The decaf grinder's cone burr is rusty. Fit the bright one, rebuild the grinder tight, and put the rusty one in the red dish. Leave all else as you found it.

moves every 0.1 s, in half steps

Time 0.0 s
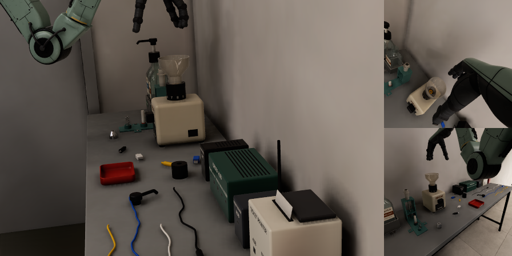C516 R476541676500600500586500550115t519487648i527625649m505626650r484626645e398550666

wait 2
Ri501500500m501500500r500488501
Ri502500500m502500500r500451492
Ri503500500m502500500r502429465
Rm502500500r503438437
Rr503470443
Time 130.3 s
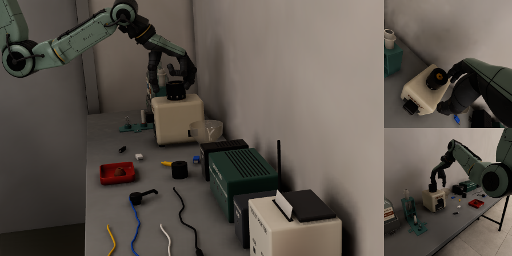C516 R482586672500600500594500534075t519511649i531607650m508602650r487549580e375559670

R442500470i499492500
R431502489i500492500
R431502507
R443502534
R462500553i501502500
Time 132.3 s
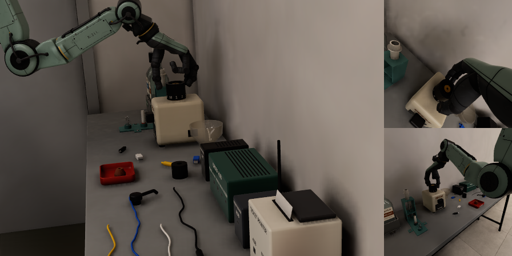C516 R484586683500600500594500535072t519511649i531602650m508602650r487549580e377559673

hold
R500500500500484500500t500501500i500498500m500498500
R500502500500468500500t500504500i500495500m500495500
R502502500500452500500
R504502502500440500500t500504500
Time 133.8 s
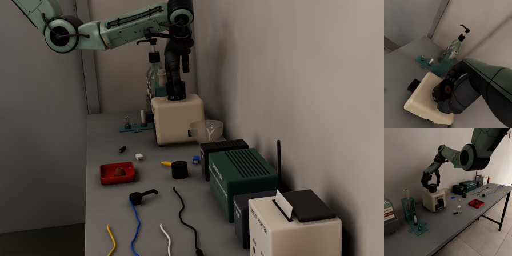C516 R485588684501600500487500599064t519514649i531597650m508597650r487549580e410543666

R500500500500490500500m500499500
hold
hold
R500502500500500500500t500502500i500498500m500499500
Rt500505500i500495500m500495500
hold
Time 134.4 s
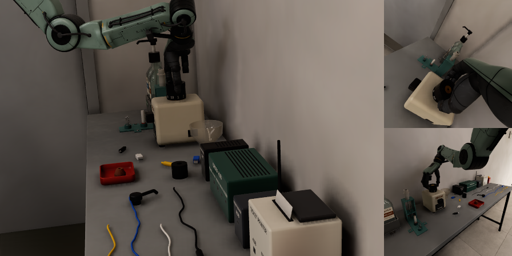C516 R485588684500600500482500598061t520516649i530596650m508596650r487549580e411542666

Rt500505500i500495500m500495500
Rt500499500i500495500m500495500
R500500502500506500500t499500500i501500500m500499500
R500500502500538500500t501514498i500494499m500494498r500500498
R500500498500572500500t502530494i499488498m499489496r500500496
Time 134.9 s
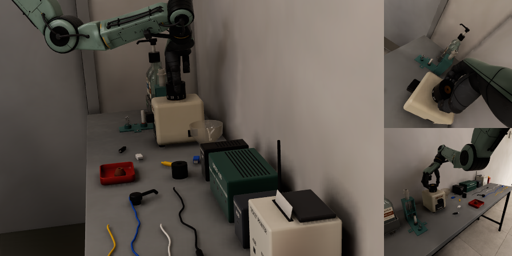C516 R485588684501600500488500599055t519517649i531591650m508591650r487549580e408544666

R498500498500586500500t504540490i498482497m499483495
R498500500500590500500i498482496r500500496
R500500502500586498500t505538490i497480496m500481495r500500497
R500502502500582498500r500500497
R500502502500580498500r500501497
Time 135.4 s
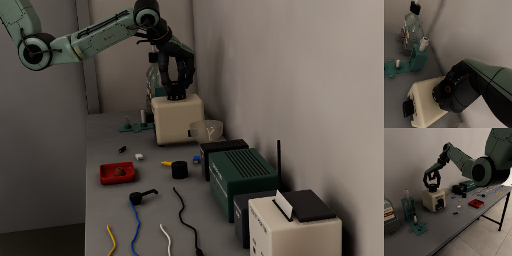C516 R485588684500600500568500573050t518520649i531590650m508589649r487549574e387555669

R500502502500574500500t506539489r500501497
R500502502500572500500
R500502502500570498500r500501497
R498502502498568498500
R500502502498568500500
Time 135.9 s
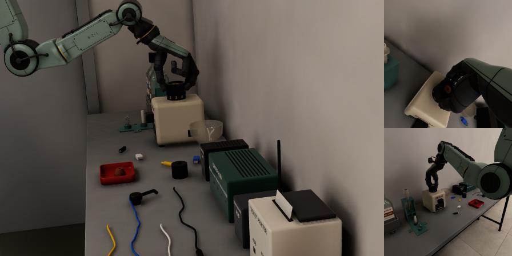C516 R485588683500600500599500514050t519521649i531590650m508589650r487550569e375559674

R500502502500562500500r500501498
R500500502500548498500
R500500502500538498500
R502502502498536500500
R502502502498536500500
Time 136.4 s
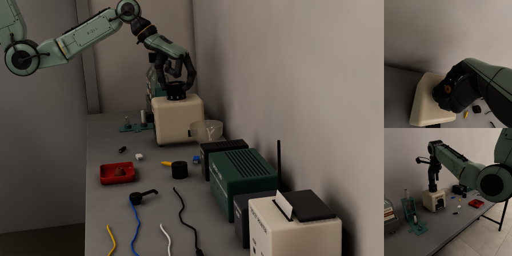C516 R485588683500600500595500469050t519521649i531590650m508589650r487551567e375559677

R502500502500536500500
R502500502500536500500
R502500502500536500500
R502500502500536500500
R500500502498536500500t509539489i498480495
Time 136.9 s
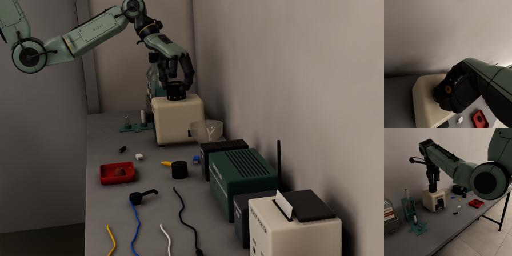C516 R485588684500600500580500440050t516521648i531590650m508589650r487551567e379558680

R500500500498536500500
R500500500500538502500
R500500500500538502500
R500500500500538500500t511539489
R500500500500538500500t515539490
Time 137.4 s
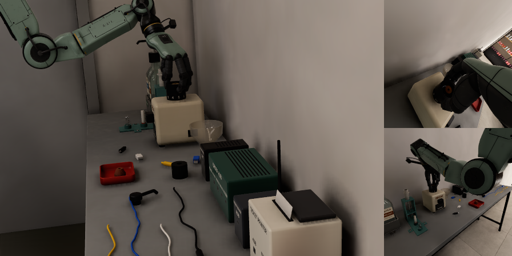C516 R485588684500600500556500417049t511521648i533589650m509590650r487551567e385555684

R498500500500538502500t518539490
R498500500500494500500t522539489i495482496m497479493
Rt525539489i495482496m497478493
R498498500
hold
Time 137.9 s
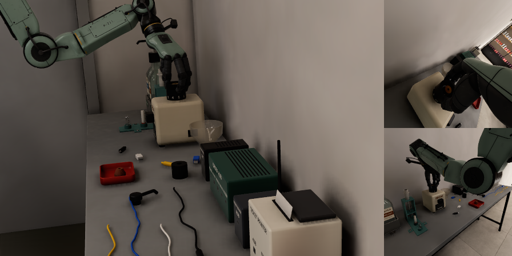C516 R485588684501600500555500416049t512521648i532589650m508590650r487551567e385555684

Rt522540488i496480495m499480493
Rt516529494i497486497m499486496
Rt505508499i499496499m500496499
R502498500t500499500i500501500m499500500
Rm500501500
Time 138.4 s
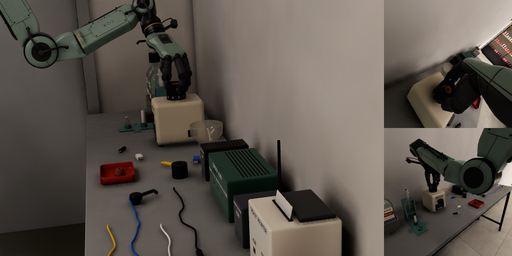C516 R485588684500600500555500416052t511520648i532590650m509591650r487551567e386555684

Rt501500500i500501500
R500496502500502500500t502500500i500501500m500501500
R500490500t502498500i500504500m500503500
R500472500t504494500i500507500m500507500r500499504
R502454494500502496500t507491500i499509500m500509499r500499506
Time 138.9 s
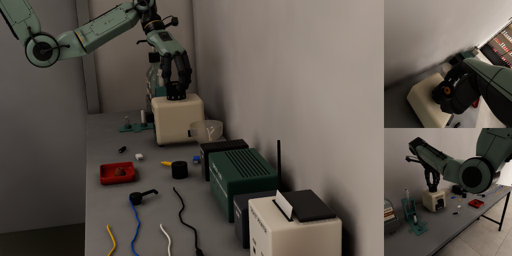C516 R485585684501600500553500415059t513516648i532594650m509595650r487551568e387555685

R510450467501510484500t506491500i499510500m500510499r500499508
R519456437502520470500t504492501i499510500m500510500r500499507
R526474414505524458500t501492500i500511500m500511500r500499506
R533496402505524456500t501491500i500511500m500511500r500499504
R535526402502520468500t501490500i500511500m499511500
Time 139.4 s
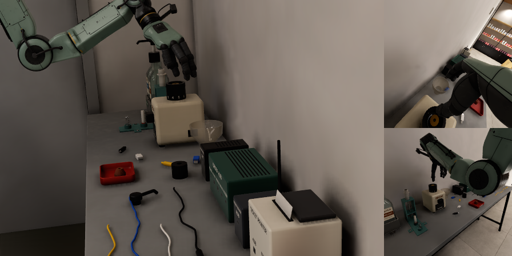C516 R491576669525597501539491408086t519504648i531609650m509610650r487549578e382557679

R535550410499514480500t501489500i500510500m499511500
R532570420503512490500t500489500i500507500m500511500
R527578432510510495500t500491499
R518576449518508495500i500505499
R509568465522506496500m500501500
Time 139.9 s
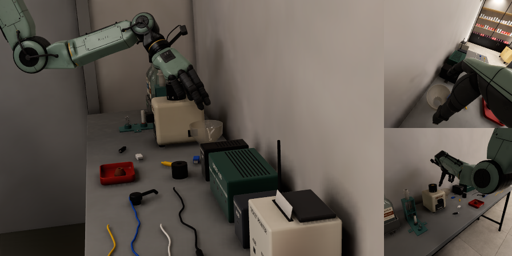C516 R501593646538592505525495403115t519488648i531622650m508625650r487549579e382557673

R503550482514504497500
R500534494
R498518500500502500500
hold
hold
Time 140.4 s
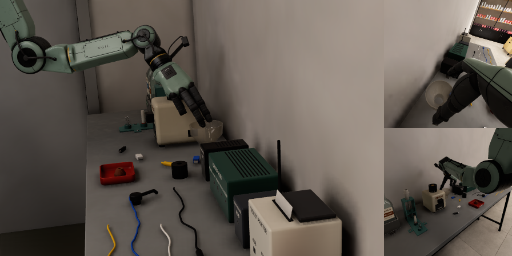C516 R501601644540591510523501403115t519487647i531626649m508626650r487549579e382557672

R500502500
hold
hold
hold
hold
R506514502
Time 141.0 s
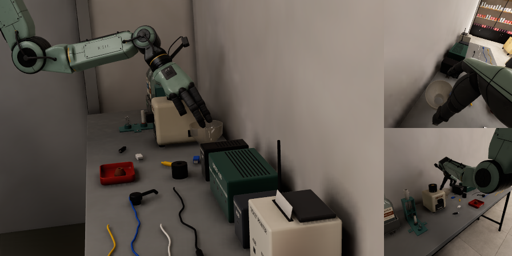C516 R501602644540591510523501403115t519487647i531626649m508626650r487549579e382557672

R512530503
R516536503
R516534503
R514530503
R508522503
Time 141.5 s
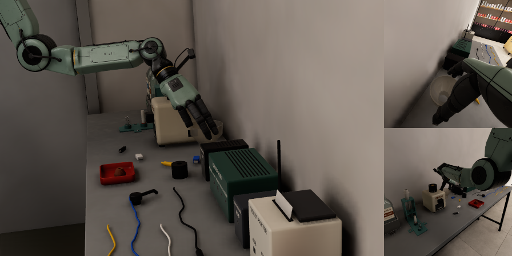C516 R506611644539591510523501403115t519487647i531626649m508626650r487549579e386556672

R504510502
hold
hold
hold
R500500500
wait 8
Rt500508501i500493501m500496500
Rt500509501i500492501m500495500
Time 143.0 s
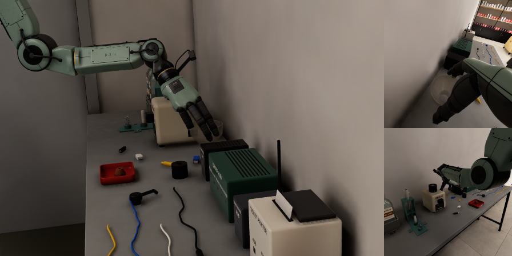C516 R506612645540591510523501403112t520491648i531621650m508624650r487549579e387555672

Rt500508501m500495500
Rt500506500i500495500m500495500
Rt500505500i500495500m500495500
Rt500504500m500495500
Rt500505500i500496500m500495500
